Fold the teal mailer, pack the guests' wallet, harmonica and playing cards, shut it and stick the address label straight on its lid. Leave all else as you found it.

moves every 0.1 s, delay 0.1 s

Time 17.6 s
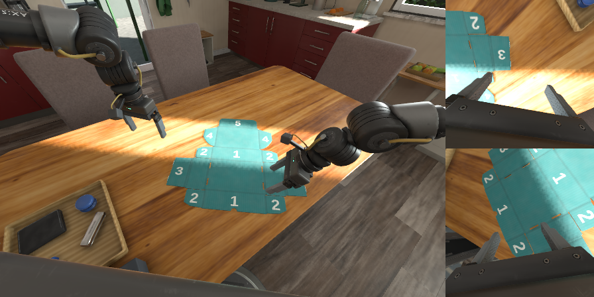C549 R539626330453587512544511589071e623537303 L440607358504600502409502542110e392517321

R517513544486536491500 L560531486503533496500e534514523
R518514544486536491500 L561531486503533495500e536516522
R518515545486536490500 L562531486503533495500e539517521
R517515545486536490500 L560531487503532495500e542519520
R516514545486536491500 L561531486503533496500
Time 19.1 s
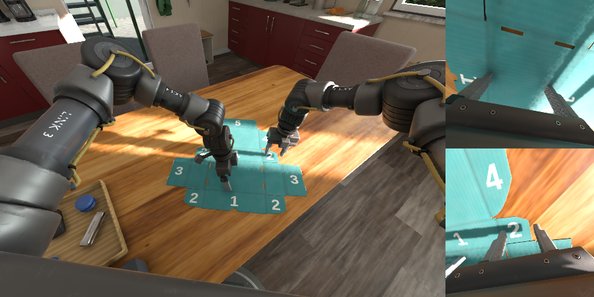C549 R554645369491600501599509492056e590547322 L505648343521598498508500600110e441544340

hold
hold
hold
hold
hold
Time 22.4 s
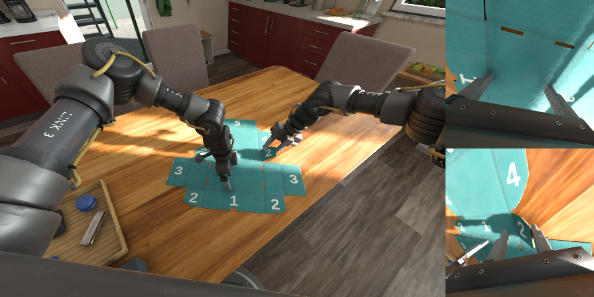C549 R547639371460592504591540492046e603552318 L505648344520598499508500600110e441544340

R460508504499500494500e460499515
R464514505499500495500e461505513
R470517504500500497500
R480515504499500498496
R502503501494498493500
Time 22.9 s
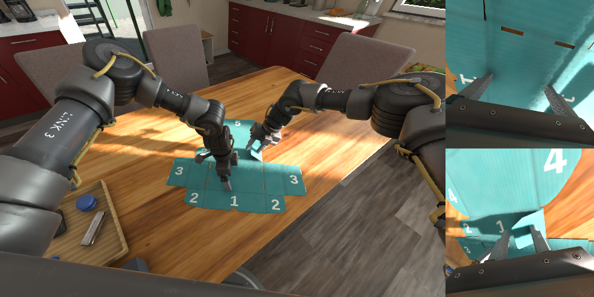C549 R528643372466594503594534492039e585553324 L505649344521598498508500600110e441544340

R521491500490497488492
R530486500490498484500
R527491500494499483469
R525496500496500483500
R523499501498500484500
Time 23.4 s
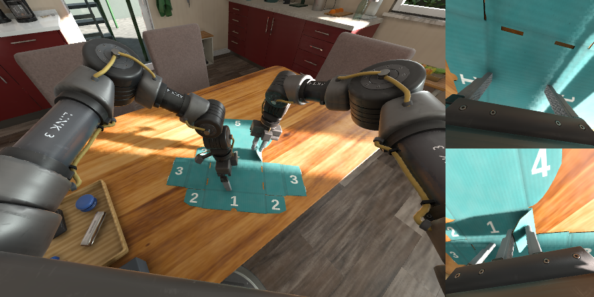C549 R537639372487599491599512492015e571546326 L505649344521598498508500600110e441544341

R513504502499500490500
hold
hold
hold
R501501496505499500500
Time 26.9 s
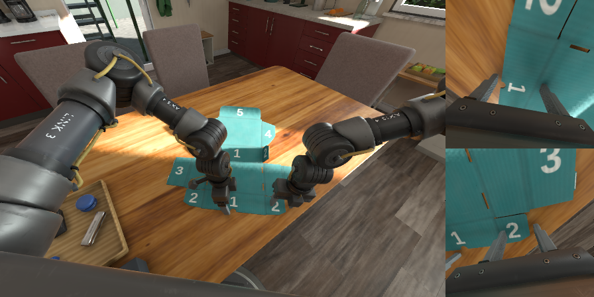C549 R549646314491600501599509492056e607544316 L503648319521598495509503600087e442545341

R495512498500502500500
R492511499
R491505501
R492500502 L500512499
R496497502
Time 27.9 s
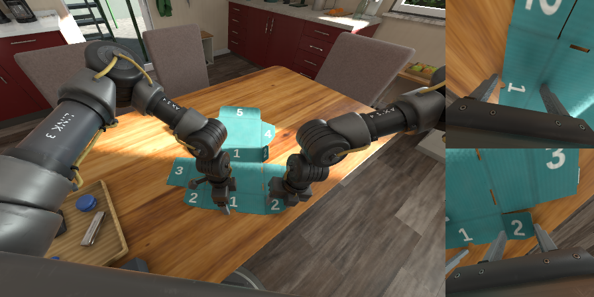C549 R545641313492600501599508490056e602541317 L503648319520598496509503600087e442545341

R511505500501500514496
R514516500501500518500e561529467
R509519501502500517500
R499514503501500511500
R492505503501500507500
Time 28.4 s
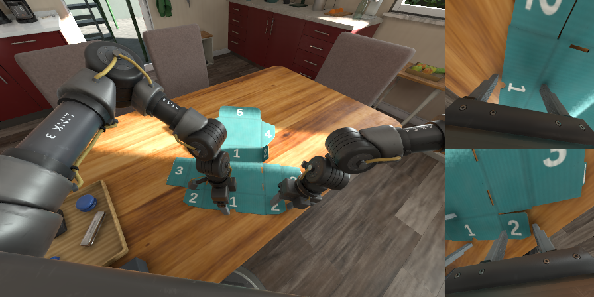C549 R548647313470595503595531490052e623552306 L502649319520598496509503600087e441545341

R489493503501500506500
R489485502501500508496
R482479503500500509500
R472480504500500507492
R463489506500500502500
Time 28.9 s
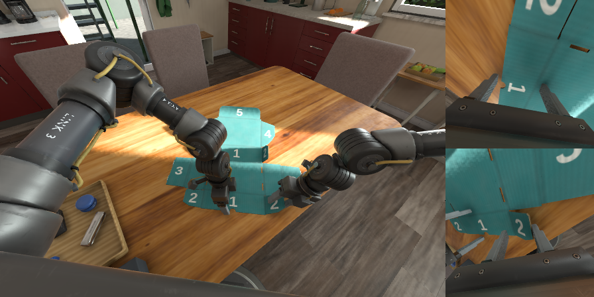C549 R543641313460592504591540491047e625551303 L502649319520598496508503600087e441545341

R459499506499499497496
R460508505499499494500e445495536
R464512505499500494497e445500531
R471516504e459506521 Le499508501
R480514504500501498500
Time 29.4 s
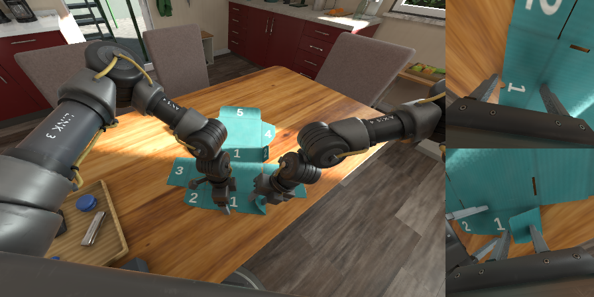C549 R525642315466594503594534491040e606549316 L503648319521598496509503600087e442545341

R502503502504501493500
R521490499508502486491
R529486499514503482500
R527491499517504481469
R525496500519503481500
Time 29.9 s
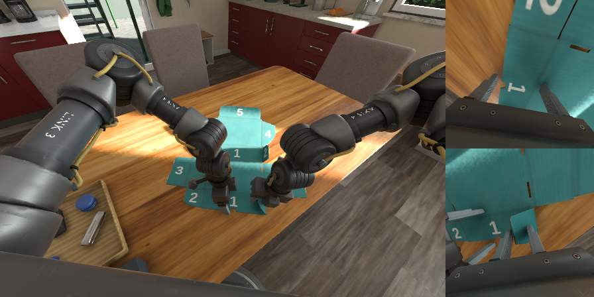C549 R530640314487597520598515491020e586539323 L503648319520598496509503600087e442544341

R523498501518502482500
R512501502512501489500
R502501503506500496500
hold
hold
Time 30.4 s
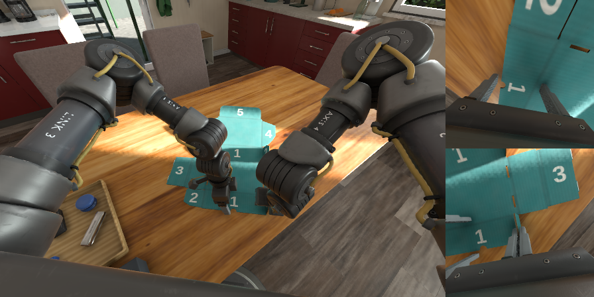C549 R536639314504593537599500490002e563534324 L503648319521598496509503600087e442544340

hold
hold
R502498508494500500500
R503494515487500501500
R504492525479500502500e567491490
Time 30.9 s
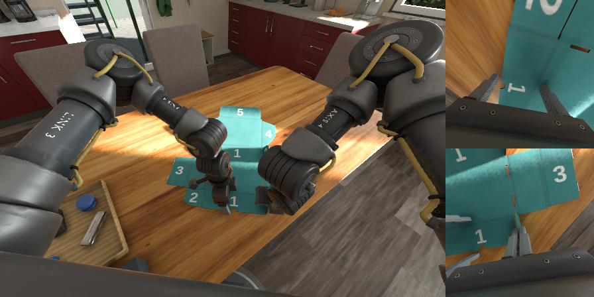C549 R537638316504596528600499491002e574533324 L504648319521598496509502600088e443545341

R504492531476501503500e552494489 L499512499494501501488
R503496535474501503500e534502493 L498511502494502501500
R502501537474502503500e515508498 L497510504494502501468
R502508535476502503500 L497509506495502501500
R502514531479502502531 L498507507496501500468
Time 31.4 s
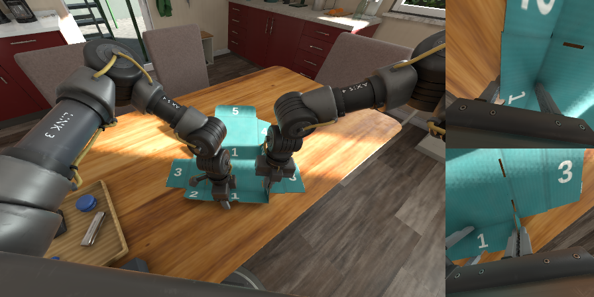C549 R538635329498599484600500492003e588534321 L503648322520598496510502599058e441544341

R502515522485502501500 L499506510498500500500
R501510514491502500540 L499504511499500500490
R503485510498501500540 L499503511500500501490
R507465511502497501538 L500502512501500500490
R518466508509486507500 L501502508501500500490
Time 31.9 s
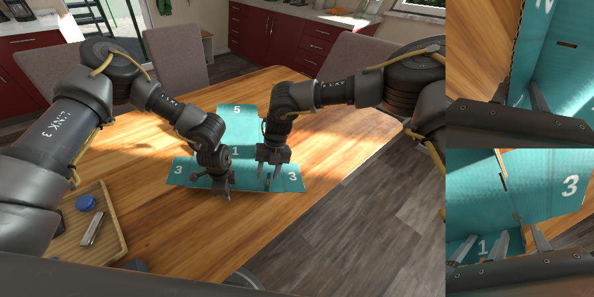C549 R539633336497595470600501492060e584535321 L503648326521598498510500600033e440544340

R529479502515474512500 L500502504500500500490
R537491496519467516500 L500502501499500500490
R538494495520466517528 L501502501499500500490
R537498497520466517500 L500502500499500500490
R535501500521465517500e569515459 L500502499499500500491
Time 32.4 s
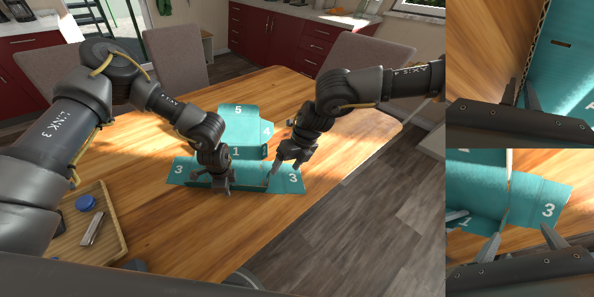C549 R555626335482598494588519544097e612528307 L503648327521598499510499600019e440544340

R538510507521465517500e566527457 L500502500499500500491
R540518513520465517500e559539458 L500502499498501500495
R542526519520465517500e545544464 L500503500499500500495
R540529523521465517500 L500503501499500500495
R539531525521465517500 L500503501499500500495
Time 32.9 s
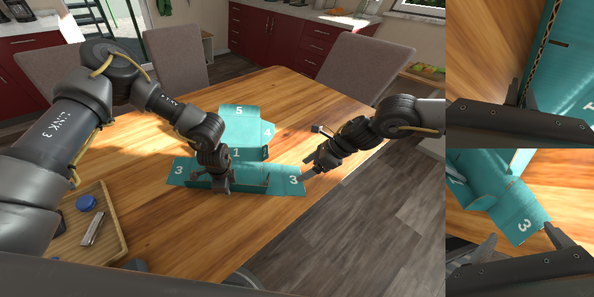C549 R574635342453588507541515590098e637545290 L503648327521598499510499600003e440544340

R536530523520467515500e507537495
R523524515514478510500
R507516507
R498507502
hold
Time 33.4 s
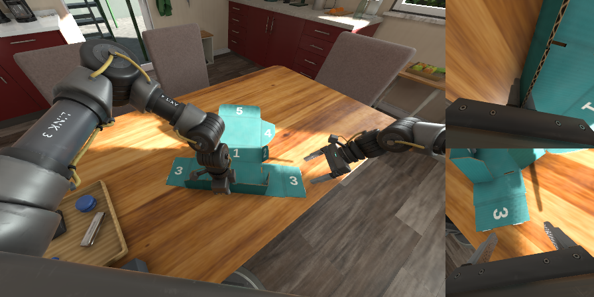C549 R584646348438579506510500599098e639556289 L503649327521598499510499600003e440544340

L500503499
R501501500500500500500
hold
R500500500
R499501500 L500498500
R498504500 L500490500
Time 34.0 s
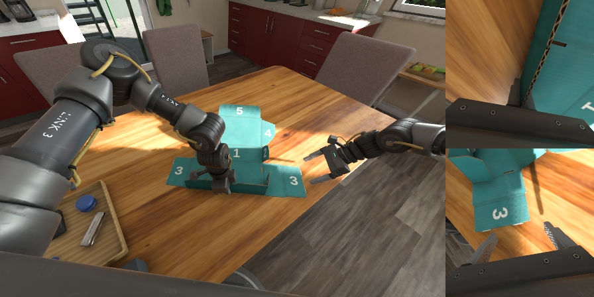C549 R584646348439579506510500599098e639556289 L503649327521598499510499600003e440544340

R497506501500499500500 L500481502
R497506501 L500477503
R493505501 L500481503e500482496
R486503501 L500490502e502489497
R482498503500500503500 L500503500
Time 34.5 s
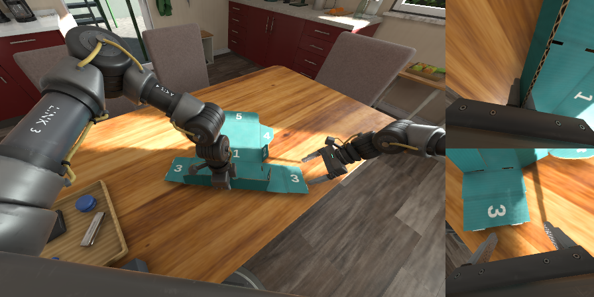C549 R582648348439579506509500600098e638558290 L503641328521598498510499600003e439538339

R482491505501500508500 L500515498
R483486508498500514500 L500525497
R480484511493500519500 L501529497
R476485515487500523500 L501525498
R472488517482501524500 L500515499
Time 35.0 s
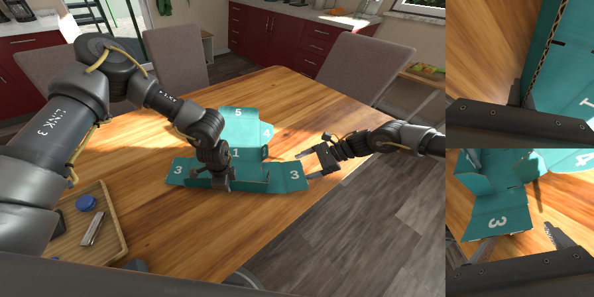C549 R573643352424565501508508599098e634564294 L503648327521598499509499600003e439544340

R468491522478501524500
R465494528476502524500
R463495528477503522503 L500511500497501501490
R460496523477504520503
R459496518479504514500
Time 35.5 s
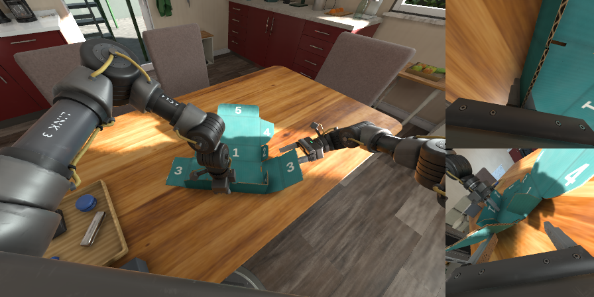C549 R557638363405529486501544590101e613582308 L503649327521598499509499600003e440544340

R459497515480503505500
R464497512485501498500
R472498508491499498500
R483496500498499501486
R492490490504501504500
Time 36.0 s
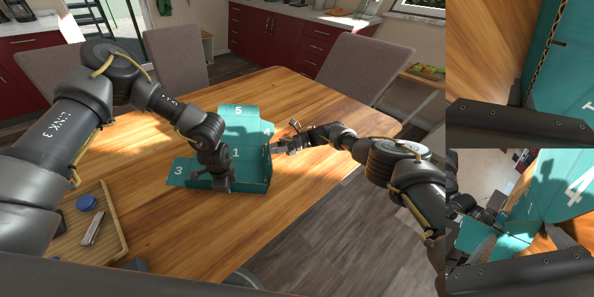C549 R540636368403519482498565576101e600586314 L503649328521598499509499600003e440544340

R494485483505504505477
R494484481502506506500
R492487481498509506494
R490492480495514505500
R488497482496517500500
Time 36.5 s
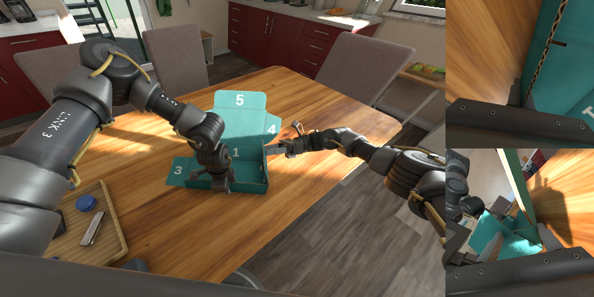C549 R538630361401511490499563578070e615589304 L503649327521598500509498600003e440544340

R487503487500518493500
R487507493506513489500
R488510496509506489500
R489510498511499491494
R491512499512496491500
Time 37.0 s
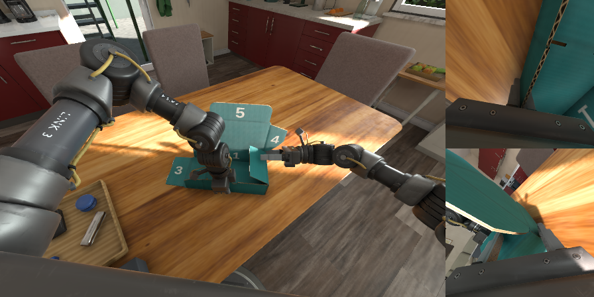C549 R534631357403521514524556579071e627596289 L503649328521598499510499600003e440544341

R494511499510496493500
hold
hold
R499504499
hold
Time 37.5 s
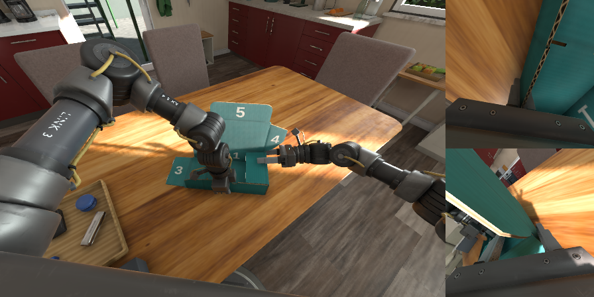C549 R533633357404526513524545586067e627595291 L503649327521598499510499600003e440544340

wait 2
R502504499503510496503
R505504499506520493509
R509503498507527492500
R510501499507528492503
R510501497503527489500
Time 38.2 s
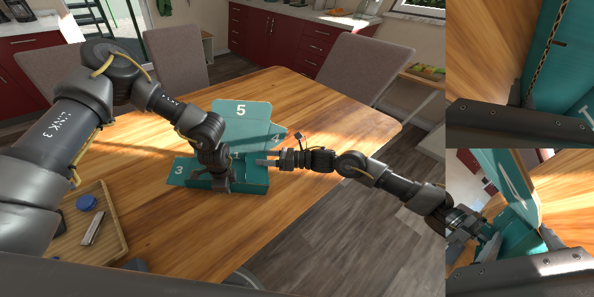C549 R534634356411531534544538581076e632598283 L503649327521598498511499599003e440544341

R508500496497526486500 L500511501499499500500
R506501494493525484500
R504501493490524484492
R501502491487522486500
R499502492485520488483
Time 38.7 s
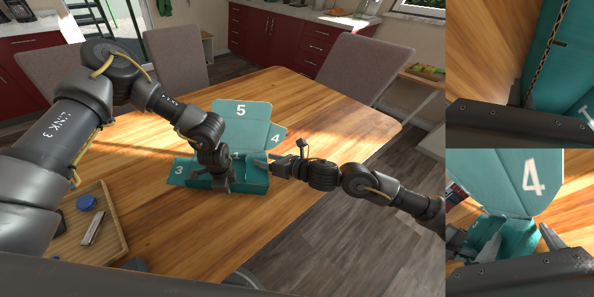C549 R537633353442550565581526552079e634599279 L503649328521598499510499599003e440544341

R498502493484519490500
R498503495485518490500
R498504495485518491500
R497506495484519490486e434442566
R498509494483519490486e431431556
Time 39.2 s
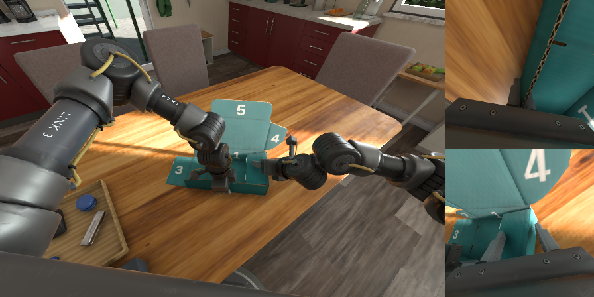C549 R535633349475573563597520515056e611578311 L503649327521598499510499599003e440544341

R500513493482517489500e438437541
R499519490480512491497e453453524
R501526492482506495500e478479509
R501530494485502498488e492494503
R503527497490500496500e488494504
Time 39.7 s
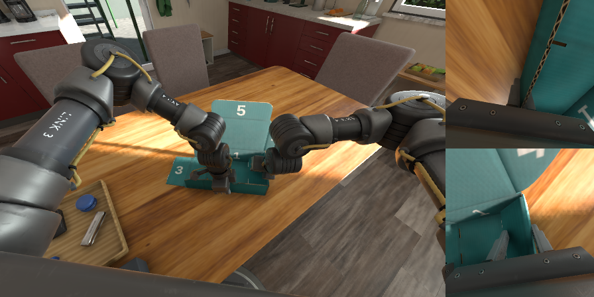C549 R535640345497589545599507491042e594559322 L503649328521598499510499599003e440544341

R501520499494500493483e477489508
R503510500e483487506
R502503500499499498490e492488503
R505500500499499500490e501490500
R506497500499499499490e501487499
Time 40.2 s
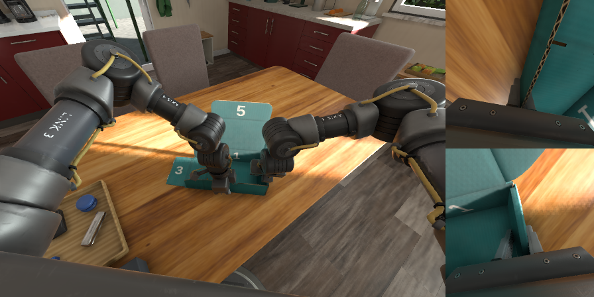C549 R537645345504592540600500490026e588554324 L503649328521598499510499599003e440545341

R505497500498499499490e498486500
R503498500499499499490e497487500
R501499501500500499491
R500499501500500499493
R499500501499499499494
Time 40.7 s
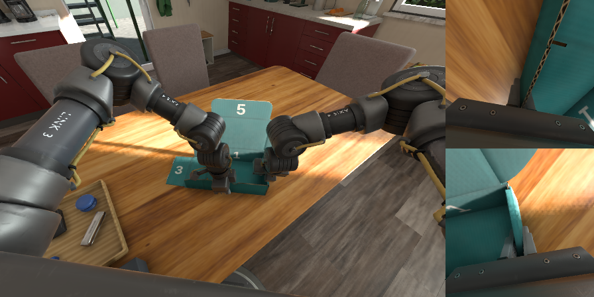C549 R539644344503592539600500490010e588549323 L503649327521598499510499599003e440544340

R498500501499499499495
R498499500500499500495
R498499500
hold
R498500500499499500504
